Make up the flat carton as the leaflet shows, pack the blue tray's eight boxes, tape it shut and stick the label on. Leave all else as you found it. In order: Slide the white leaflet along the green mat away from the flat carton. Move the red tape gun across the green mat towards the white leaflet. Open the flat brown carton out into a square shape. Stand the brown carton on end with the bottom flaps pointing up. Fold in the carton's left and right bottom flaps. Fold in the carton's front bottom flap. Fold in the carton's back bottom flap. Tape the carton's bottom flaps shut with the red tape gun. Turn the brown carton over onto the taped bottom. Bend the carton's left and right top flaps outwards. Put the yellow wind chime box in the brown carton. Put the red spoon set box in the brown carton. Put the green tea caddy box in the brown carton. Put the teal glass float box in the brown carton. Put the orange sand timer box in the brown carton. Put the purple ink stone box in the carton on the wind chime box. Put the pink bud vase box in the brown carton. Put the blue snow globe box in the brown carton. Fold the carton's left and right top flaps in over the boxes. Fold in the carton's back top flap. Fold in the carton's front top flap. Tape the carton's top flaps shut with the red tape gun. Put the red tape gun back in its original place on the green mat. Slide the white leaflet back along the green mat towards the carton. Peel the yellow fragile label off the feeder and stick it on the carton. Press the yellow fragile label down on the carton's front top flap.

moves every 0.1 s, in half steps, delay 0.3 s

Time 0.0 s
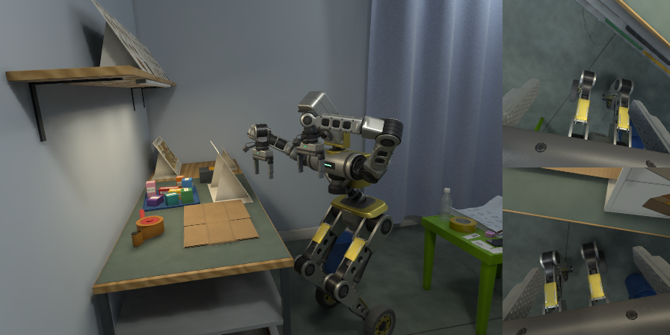C513 R508606637500600500448500585110e502562708 L552589569500600500448500585110e618548544

hold
R500496500 L500498500
R500488500e500488500 L500490500e500488500
R500478500e500476500 L500478500e500476500
R500468500e500466500 L500466500e500466500
R500460500e500462500 L500458500e500460500
R500448500e501456498 L500448500e499456502
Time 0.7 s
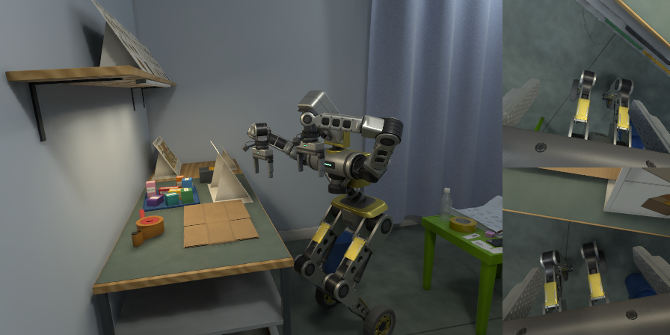C513 R508603637500600500448500585110e502560708 L552587569500600500448500585110e619546544

R500450500e501456498 L500450500e499456502
R500456500e500458500 L500456500e500458500
R500456500e500456500 L500456500e500458500
R500460500e500458500 L500460500e500458500
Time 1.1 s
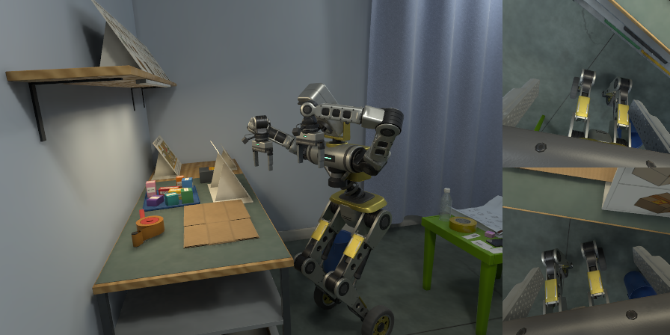C513 R508593637500600500448500585110e503551708 L552577569500600500448500585110e618537544

R500460500e500458500 L500460500e500458500
R500458500e500458500 L500458500e500458500
R500458500e500458500 L500458500e500458500
R500458500e500458500 L500458500e500458500
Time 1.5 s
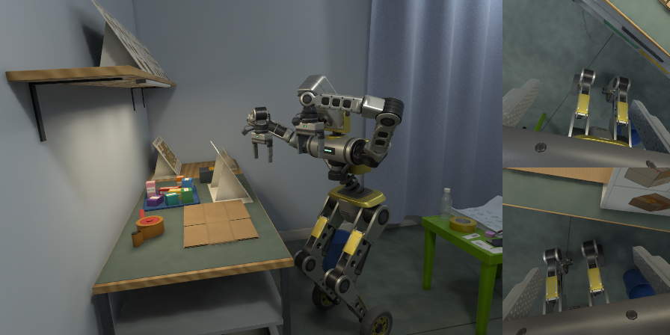C513 R508585637500600500448500585110e503542707 L552568569500600500448500585110e618528544

R500458500e500458500 L500458500e500458500
R500458500e500458500 L500458500e500458500
R500458500e500458500 L500458500e500458500
R500460500e500458500 L500460500e500458500
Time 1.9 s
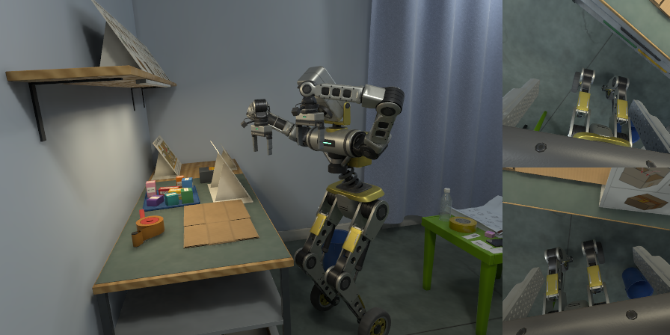C513 R508575637500600500448500585110e503533708 L552559569500600500448500585110e618519544

R500460500e500458500 L500460500e500458500
R500460500e500458500 L500460500e500458500
R500460500e500458500 L500460500e500458500
R500460500e500460500 L500458500e500458500
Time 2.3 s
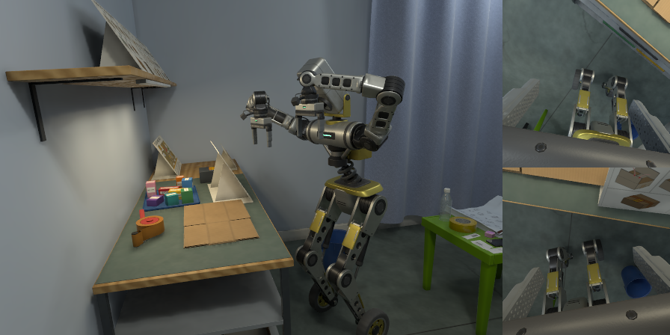C513 R508567637500600500448500585110e503524708 L552550569500600500448500585110e618510544

R500462500e500460500 L500462500e501460498
R500470500e497464501 L500472500e502462496
R500484500e497476501 L500484500e502476496
R500494500
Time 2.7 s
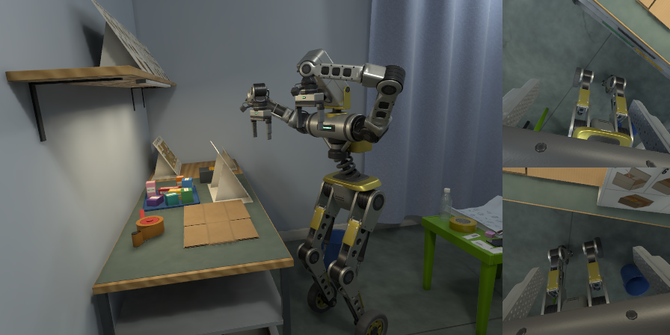C513 R508558637500600500448500585110e503515708 L552541569500600500448500585110e618501544

hold
hold
hold
hold
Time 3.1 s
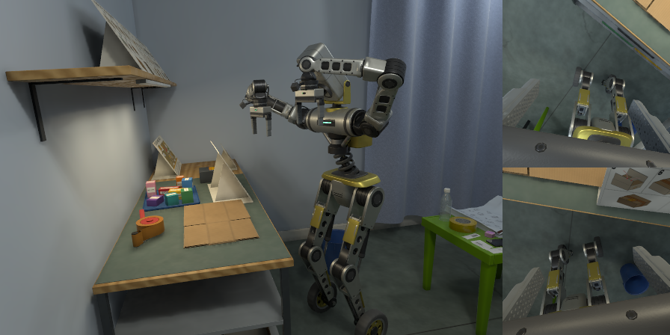C513 R508556637500600500448500585110e502512708 L552539569500600500448500585110e618498544

E496500
E478499
E447497
E412496
E384494
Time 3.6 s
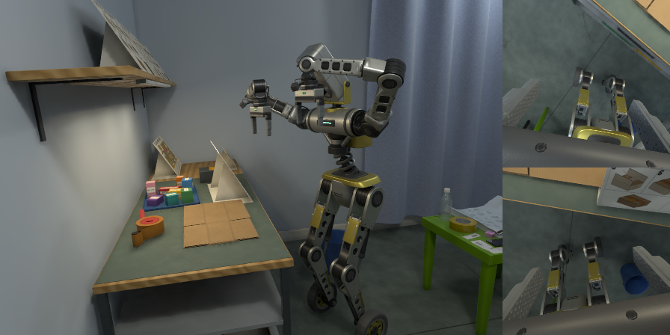C513 R508556637500600500448500585110e502512708 L552539569500600500448500585110e618498544

E370494
E374494
E393495
E427496
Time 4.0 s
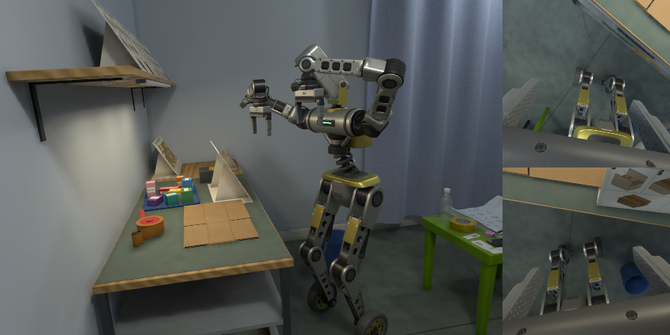C513 R508556637500600500448500585110e502512708 L552539569500600500448500585110e618498544

hold
hold
hold
hold
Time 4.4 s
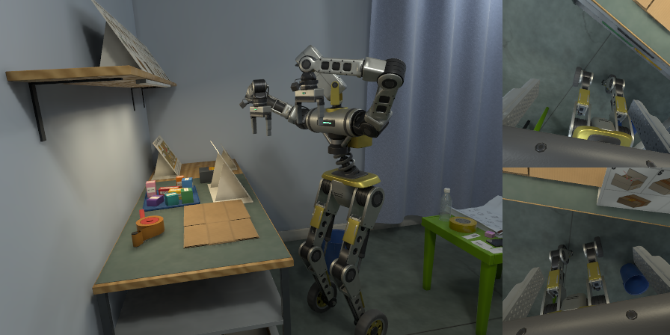C513 R508556637500600500448500585110e502512708 L552539569500600500448500585110e618498544

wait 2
R494500501500504500500
R466496502496520502500
R434490505492540501500
R420488508490550502500
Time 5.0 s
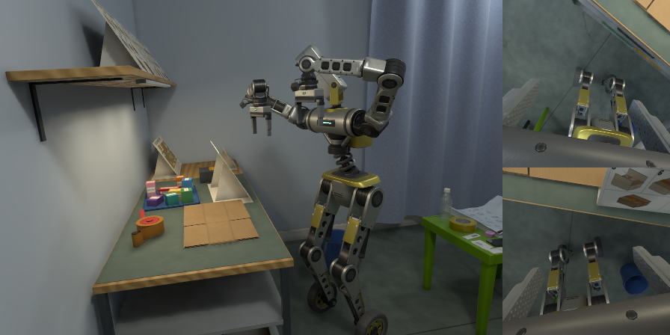C513 R508556637500600500448500585110e502512708 L552539569500600500448500585110e618498544

R417488507490552502500
R417486505491550504500
R417486507491550504500e502498504
R417488507491552504500e503496501
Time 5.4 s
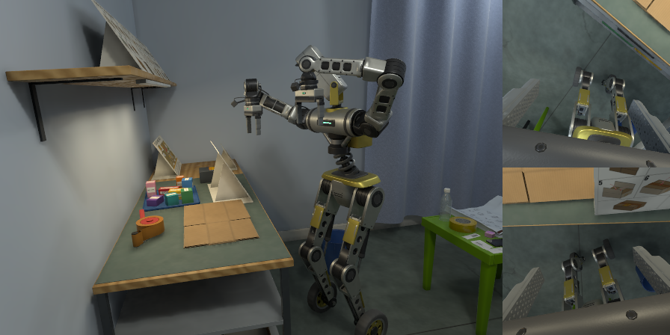C513 R494554638498600495474505597110e502514711 L552539569500600500448500585110e618498544

R416486507489552505500e500496496
R416488507492550506500
R416488507495550509500
R417488507496550511500
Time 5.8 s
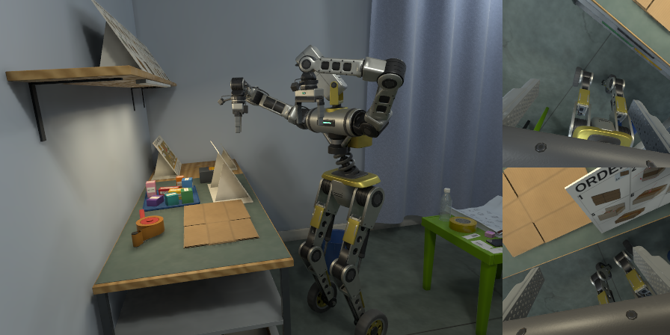C513 R476551639493599489512511599110e502514711 L552539569500600500448500585110e618498544

R416486507494550511500
R415486510493550510500
R415486510495550509500
R416488509495550509500
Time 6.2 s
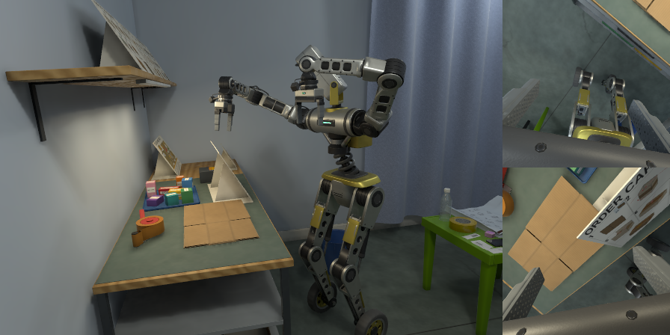C513 R458548640483598489546517587110e502513706 L552539569500600500448500585110e618498544

R423488509496548511500
R452492506497530508500
hold
R498500501
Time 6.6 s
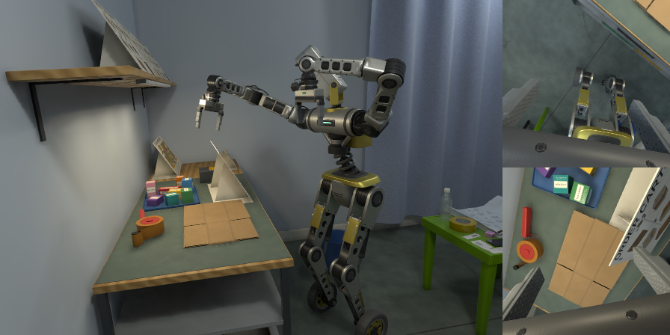C513 R440546642474596493573524564110e501513696 L552539569500600500448500585110e618498544

R500498500500500500500
R500500500 L500500500
B501500499
B506500490
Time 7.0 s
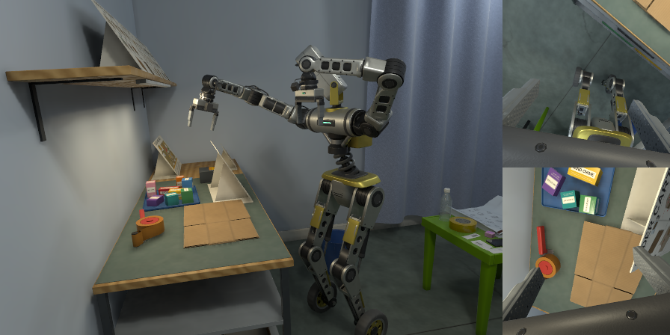C513 R436545642471596495578526557110e501513694 L552539569500600500448500585110e618498544

B514500473
R496502502 B524499455
L494502501 B531498442
R497502504 B534498438
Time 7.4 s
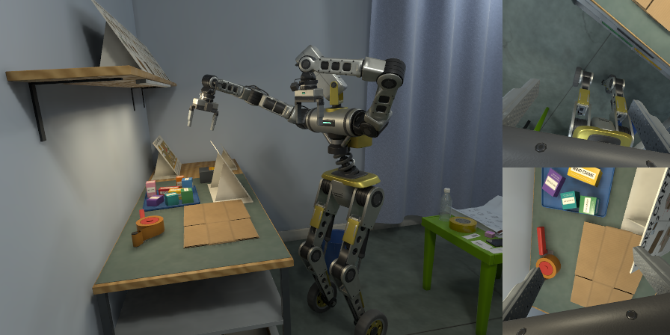C513 R435545645471596496579526555110e500513697 L550539569500600500450500586110e613498542

B532498442
B525499453
R502498499 B515500470
R503498498 B506500488
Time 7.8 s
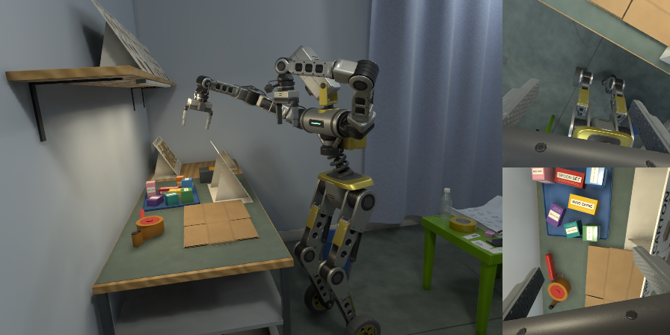C513 R424545668471596500587526541110e497513709 L524539575500600500465500594110e581498537

R503496495 L506498498
R502498496
hold
hold
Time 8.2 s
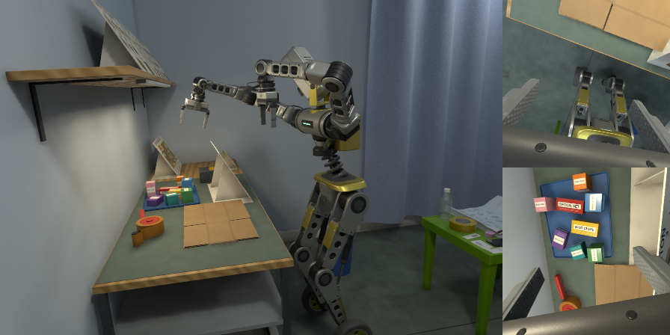C513 R420545679471596502590526534110e496513713 L513539578500600500472500596110e571498537

hold
hold
R520524509514504489485
R540550517525508477470
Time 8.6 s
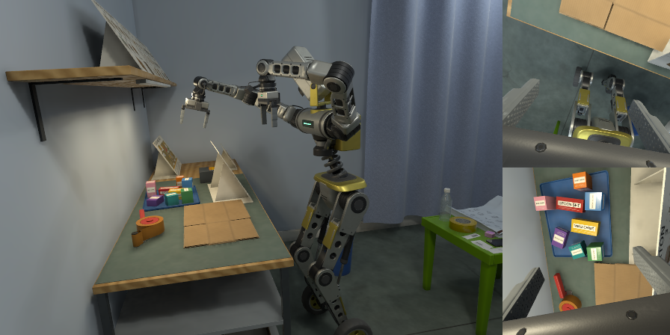C513 R421545678471596502590526534110e496513712 L514539578500600500472500596110e571498537

R549560519531510472500
R550558521531510472500
R550558521532510469500
R549556519530512468500
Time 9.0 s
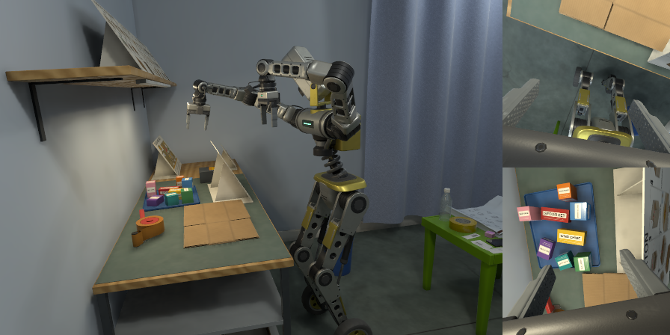C513 R427553681484597518594509533080e495514710 L514539578500600500472500596110e571498536

R549556519529512469500
R546550519527510473500
R530530512517504483500
R510510502506502492500
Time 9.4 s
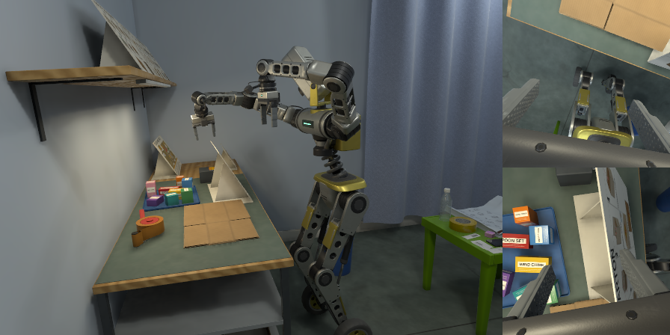C513 R438565686508591540595482524080e492519706 L514539578500600500472500596110e571498536

hold
R500500500
hold
R500500500
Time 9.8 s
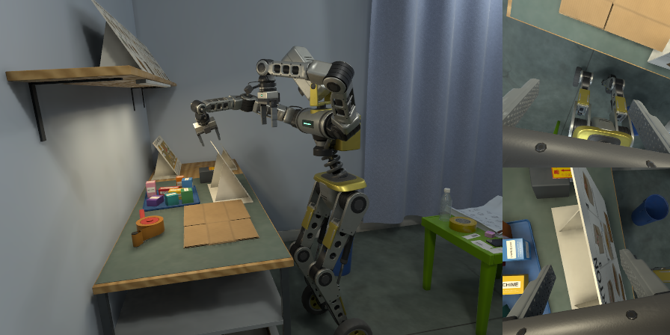C513 R442569687516587547594472520080e491521704 L514539578500600500472500596110e571498536

R500504500500500500477
R508522501503500487500
R520542502505500475462
R523548502506498472500e489524473
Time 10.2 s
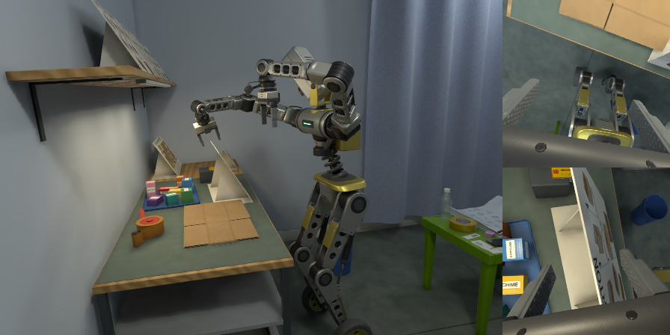C513 R442569687516587547594472520078e491521704 L514539578500600500472500596110e571498536

R521542504504498476492e492516478
R520532502503500485500
R518530503501500492492
R517528505501500494500
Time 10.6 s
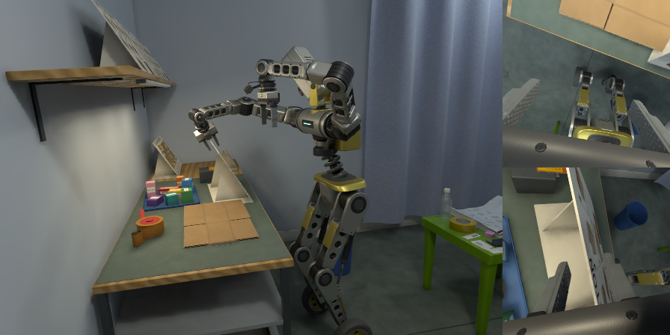C513 R446578688531581550587455519032e489526700 L514539578500600500472500596110e571498536

R517526505502500496500
R511516501
hold
hold
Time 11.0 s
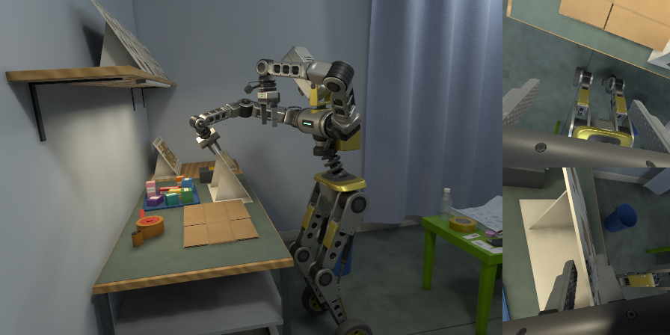C513 R450584689535579551585450519024e489528701 L514539578500600500472500596110e571498536

R497500500499500498476
hold
R500500500500500500500
hold
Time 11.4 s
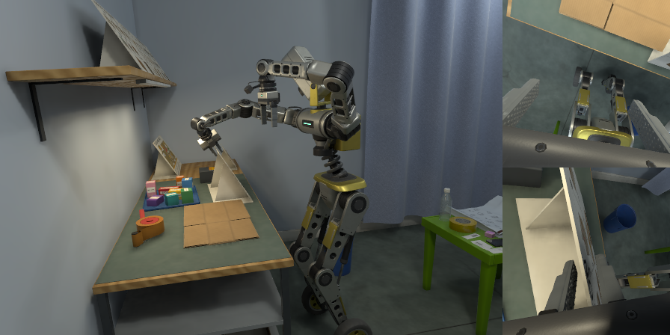C513 R450585689535578551585450519024e489528702 L514539578500600500472500596110e571498536

hold
R501498502
R505496503
hold
hold
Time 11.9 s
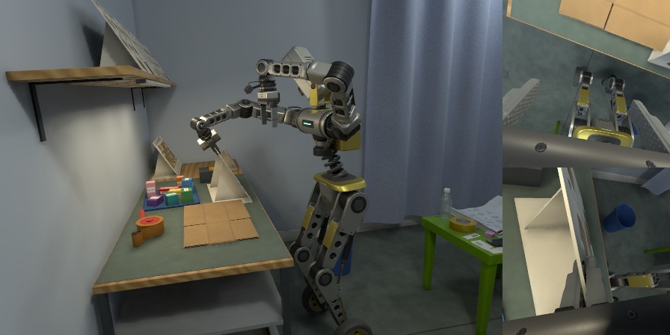C513 R450585689535578551585450518003e489528702 L514539578500600500472500596110e571498536

hold
R519498508500502500500
R540498517500504500500
R549498522500504497500
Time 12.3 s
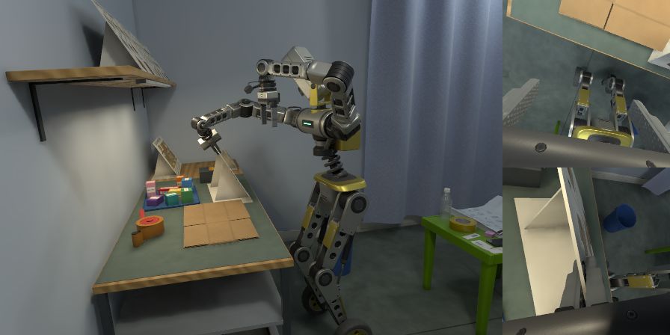C513 R451585689535579551585450519003e489528703 L514539578500600500472500596110e571498536

R547500523499504496500
R546500522500504497500
R543498521499504498500
R536496528499504498500
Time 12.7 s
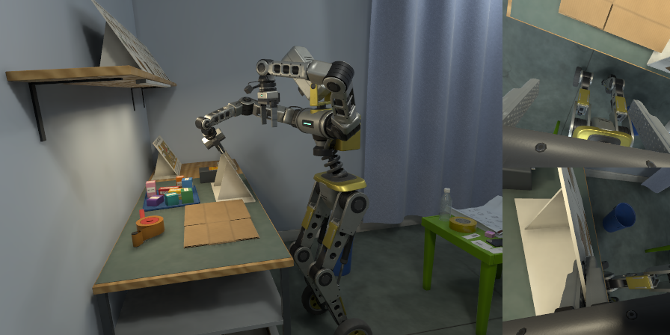C513 R458585693536579550585450517003e492525713 L514539578500600500472500596110e571498536

R525496534e516492536
R513496541e517492533
R505496547499502498500
R497494557
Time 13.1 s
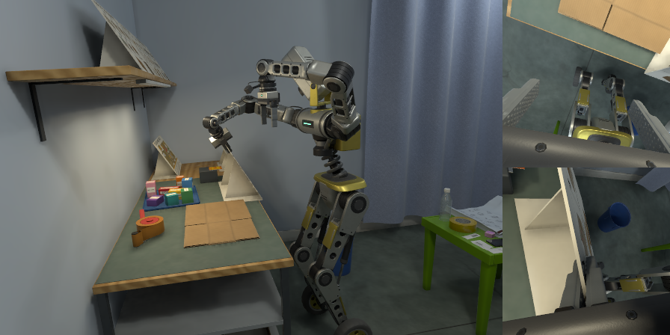C513 R466585699537579549586451514003e495523723 L514539578500600500472500596110e571498536

R493494565
R492494569502500499500
R490496570
R488496574
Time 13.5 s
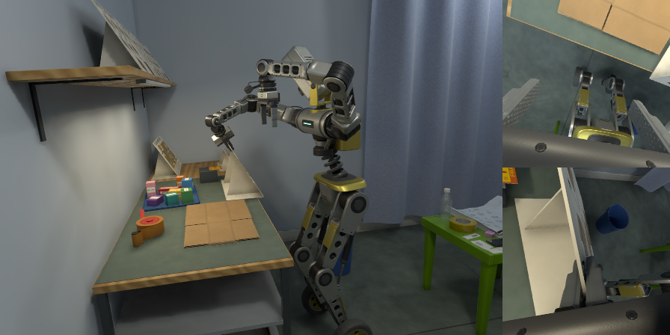C513 R467584709538579548586450514003e499524731 L514539578500600500472500596110e571498536

R489498576
R489498576
R488498574e518502522
R488498574e515502519
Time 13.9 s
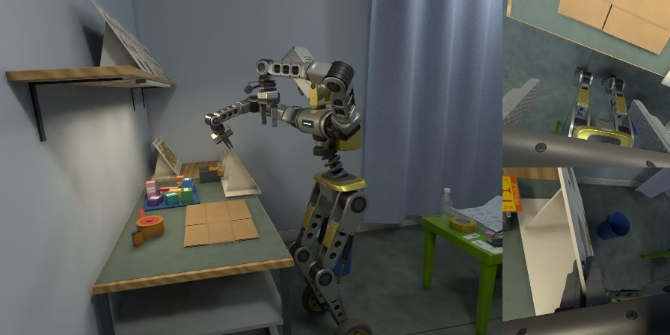C513 R464583725538579549586450514003e503525738 L514539578500600500472500596110e571498536

R489498576e511506517
R489500576e511508517
R490500573e509510514
R491500559e505510509
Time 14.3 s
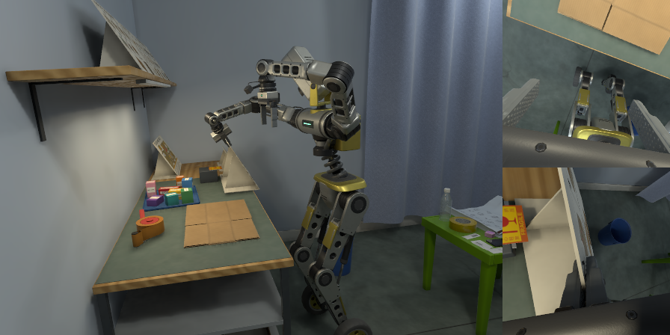C513 R462583741538579549585450514003e506527743 L514539578500600500472500596110e571498536

R494504543
R495504522
R498506507e500512503
hold
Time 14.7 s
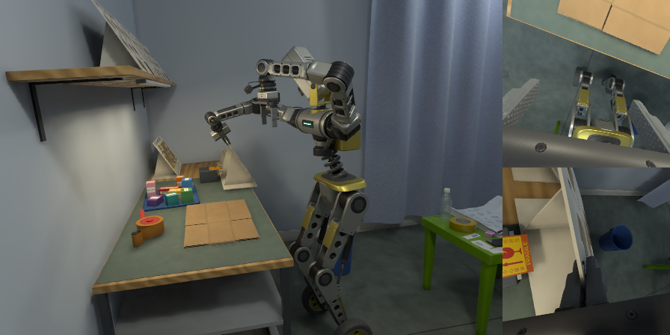C513 R460584755538579549586450514003e508529745 L514539578500600500472500596110e571498536

hold
hold
R503500500500500500527
hold
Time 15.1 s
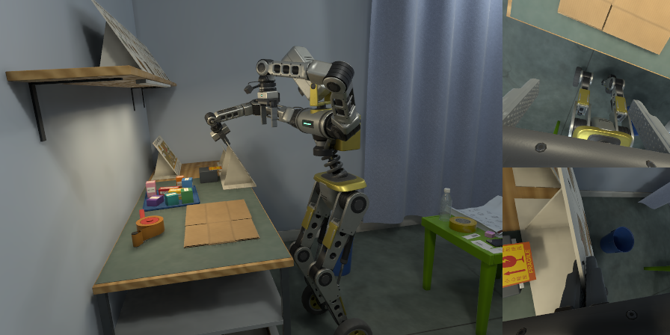C513 R459585757538579549586450514003e508530745 L514539578500600500472500596110e571498536

hold
hold
R497498500499500498514
R487478497
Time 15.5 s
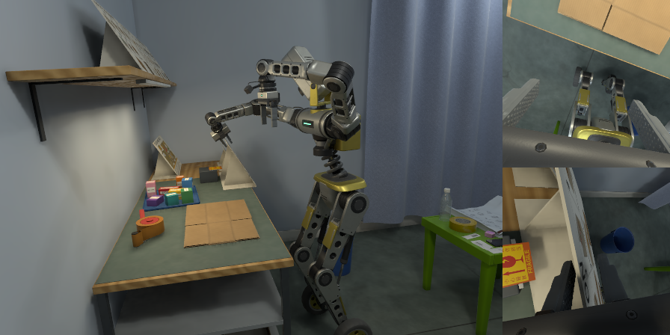C513 R459585757538579549586450514030e508530746 L514539578500600500472500596110e571498536

R474456493500500503500
R464436488498500520500
R459426482496500539500
R458422477492500550500
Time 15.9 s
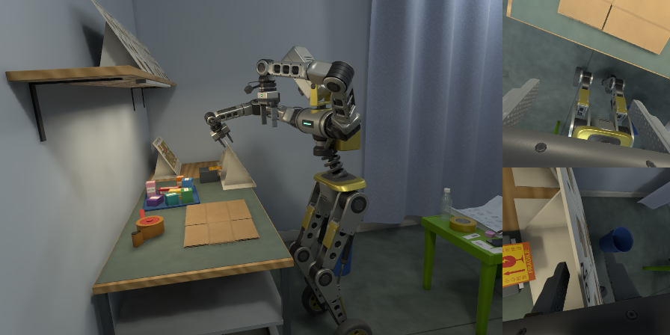C513 R458582757538579549585450514044e506529743 L514539578500600500472500596110e571498536

R461426478492500550503
R475452485495500532500
hold
hold
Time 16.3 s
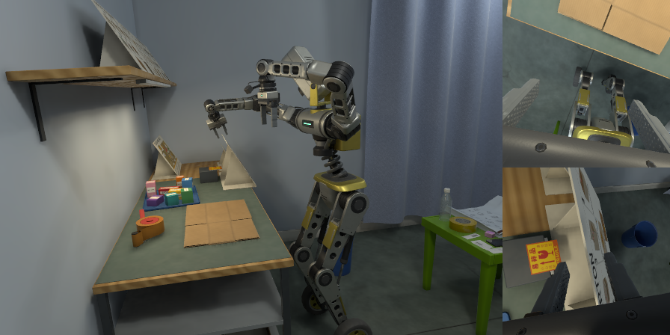C513 R449566752514588545596477516044e512523747 L514539578500600500472500596110e571498536

hold
hold
R500500500
hold
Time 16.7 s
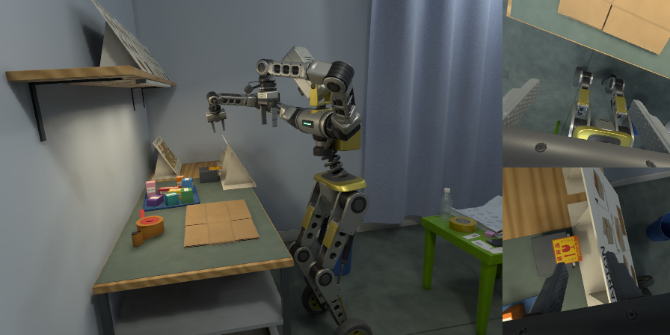C513 R447562751506590544598486516047e512523747 L514539578500600500472500596110e571498536

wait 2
R500504500 L500504500
R500516500e502510499 L500516500e500516500
R500526500e502524499 L500526500e500528500
R500524500e502526499 L500526500e501528502
R500514500e500514500 L500512500e501514502
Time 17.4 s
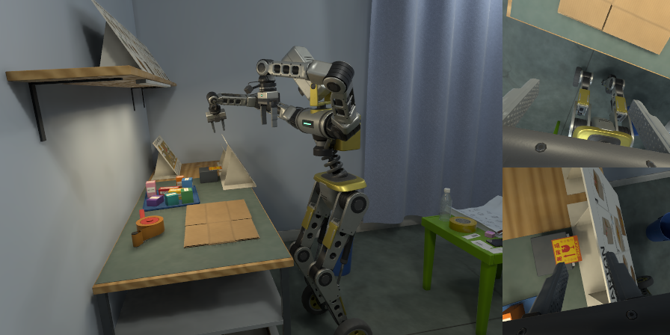C513 R447563751506590544598486516047e512524747 L514540578500600500472500596110e571499536

R500504500
L500500500
hold
hold
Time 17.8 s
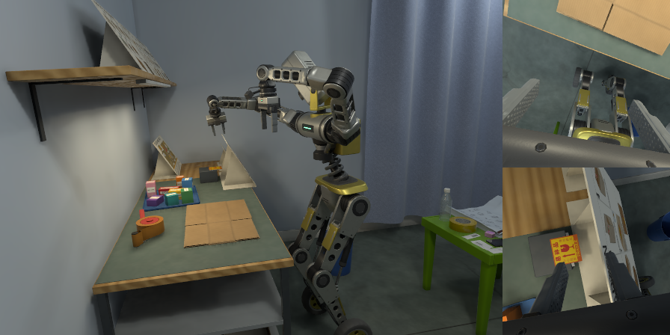C513 R447567751506590544598486516047e513527747 L514544578500600500472500596110e571502537

L485540525527486496492
L469576554556470490482
L458588565568458486500
L453576569570450484491e479564465
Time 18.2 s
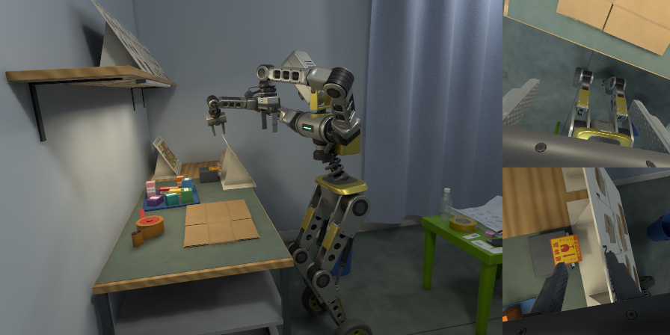C513 R447567751506590544598486516047e512527747 L513547580500600507468494595102e570504535

L451562566569446483500e486560470
L444550558567442481491
L437540546563438479500
L431534533560434479490
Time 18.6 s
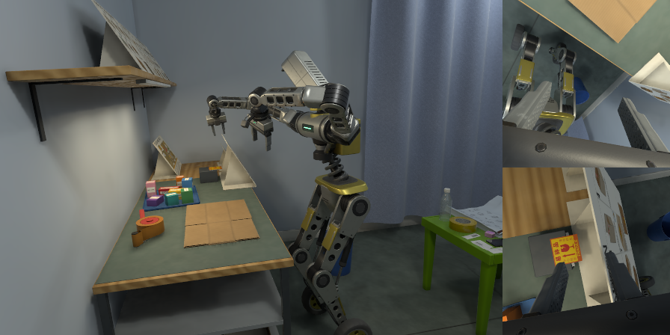C513 R447567751506590544598486516047e512527747 L503563594500584554438458566083e566518528

L424528518555432479500
L419526504554432477490
L414526490552430475500e497544490
L412530474548428474489e498542491
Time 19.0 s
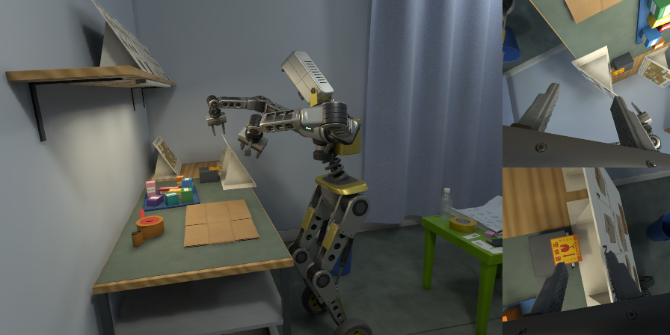C513 R447567751506590544598486516047e512527747 L489571601478556580413452509064e564531523

L410534460545426473500e495544494
L411538448544424475489
L416542435541424474500
L421544425541424474488
